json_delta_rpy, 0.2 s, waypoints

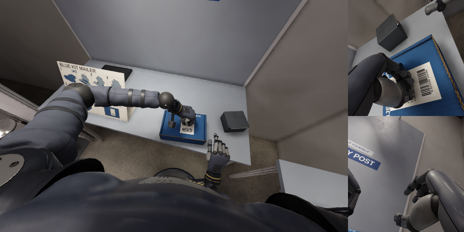R 325 -134 163, 99 4 -14, 15 -14 98, 25, tips 15 19 124, 15 75 125, 7 43 74, -10 40 66, -21 39 60. L 424 -12 91, 1 0 -100, -22 97 -1, 8, tips 15 -35 125, 24 -58 126, 6 -57 125, -10 -40 66, -21 -39 60. Base. Camera 116 11 669, 51 8 -86, 16 -99 0

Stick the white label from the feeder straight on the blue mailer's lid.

{"right": {"position": {"x": -0.1, "y": -14.1, "z": 5.2}, "rotation": {"roll": 0.1, "pitch": -0.1, "yaw": -0.2}, "thumb": {"thumb_x": 0.1, "thumb_y": -0.2, "thumb_z": 0.0}, "index": {"index_x": 0.0, "index_y": 0.1, "index_z": 0.0}, "middle": {"middle_x": 0.0, "middle_y": 0.0, "middle_z": 0.1}, "ring": {"ring_x": -0.1, "ring_y": 0.3, "ring_z": -0.6}, "little": {"little_x": 0.0, "little_y": 0.2, "little_z": -0.4}}, "left": {"position": {"x": -3.1, "y": 0.6, "z": 0.9}, "rotation": {"roll": 0.1, "pitch": 0.2, "yaw": 0.0}, "grip": 0.07, "thumb": {"thumb_x": 0.0, "thumb_y": -1.6, "thumb_z": 0.0}, "index": {"index_x": -0.1, "index_y": -0.2, "index_z": -0.1}, "middle": {"middle_x": 0.0, "middle_y": -0.7, "middle_z": 0.2}, "ring": {"ring_x": -0.1, "ring_y": -0.2, "ring_z": -0.3}, "little": {"little_x": 0.2, "little_y": 0.1, "little_z": 0.0}}}
